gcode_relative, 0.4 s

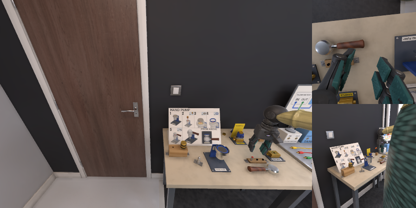R 739 -441 977, 1 1 -100, 17 99 1, 45. Base. Camera 140 20 1483, 88 21 -42, 23 -97 0

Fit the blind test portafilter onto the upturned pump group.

G91 G1 X5.7 Y-67.3 Z-26.0 A0.2 B0.1 C-32.2 S44.7
